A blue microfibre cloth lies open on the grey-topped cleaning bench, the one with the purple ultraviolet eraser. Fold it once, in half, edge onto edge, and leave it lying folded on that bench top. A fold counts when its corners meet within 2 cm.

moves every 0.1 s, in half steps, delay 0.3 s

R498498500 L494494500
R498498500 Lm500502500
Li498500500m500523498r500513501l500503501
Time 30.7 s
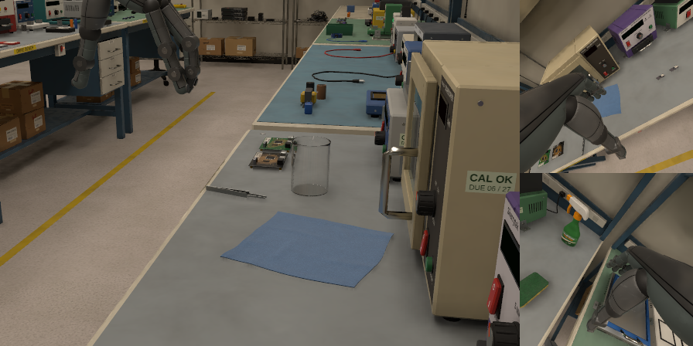C518 R483541175500600500599500484114t518487647i525624648m505625649r485625645l467623622e377516180 L459535450500600500401500517114t518513647i525376648m505376649r485375645l467377622e380423489

Li495500500m500552482r500549492l502526508
Li494500499m502564454r502570465l507563495
Li495500499m503546449r503559437l509572462
Lm502520464r503528445l506547446
Lr501505470l502513457
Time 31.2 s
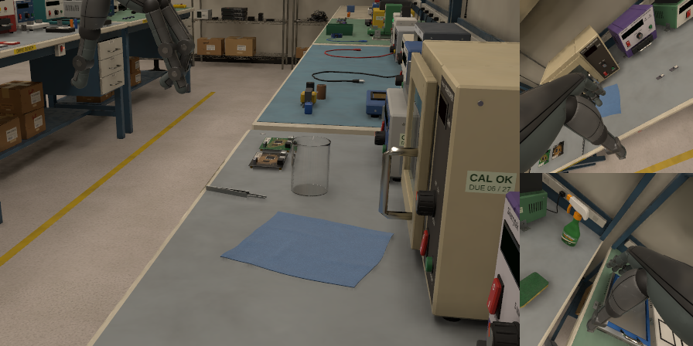C518 R483541175500600500599500484114t518487647i525624648m505625649r485625645l467623622e377516180 L459535450500600500401499517093t518513647i521377648m505429629r485425635l469408630e381422489

Lm500502492l499498481
Lm500500494r500500498l500498494
L496496502t500499501i500508502r500500499l501499497e494508504
L502498508502500498500t500496501i500511502l501500498e472542516
L504504510t500492501i500513501e448584528
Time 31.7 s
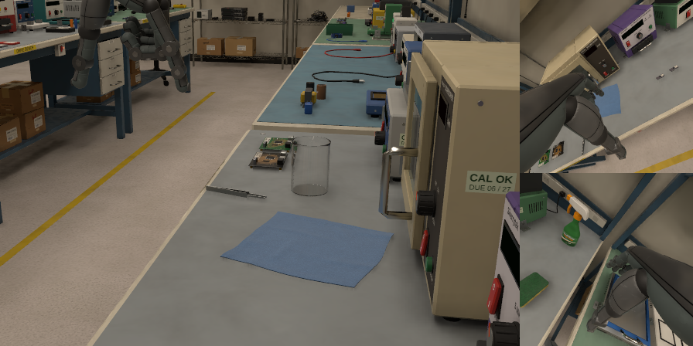C518 R483541175500600500599500484114t518487647i525624648m505625649r485625645l467623622e377516180 L458535450500600500401499517083t518513647i518376647m507449591r488452580l474454573e381422489

L506510504500502500500t500490501i500511500e438614532
L504516500498504500500t500490500i500510500
L506518498498506500500i500510500
L508518500t500496499i500511500
L510516500500504500500t500494500i500511500
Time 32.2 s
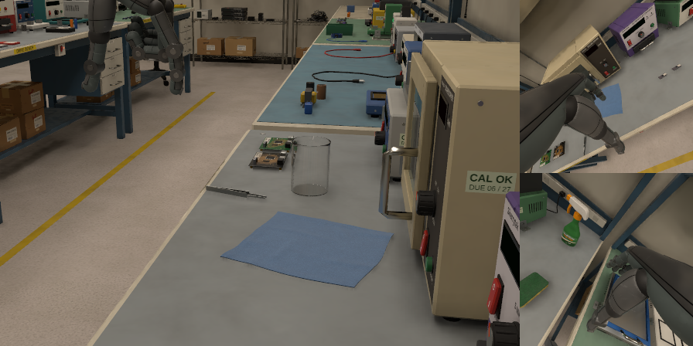C518 R483540175500600500599500484114t518487647i525624648m505625649r485625645l467623622e377516180 L460536451500600501401500517065t518503650i518392649m507448588r488452579l475453571e375432492

L512520502500504500500t500491500i500511500
L522534506500508500500t500489500i500510500
L532550510500510500500t500489500i500505500
L544564510498512498500t500489500i500504500
L556580514498516498500t500489500
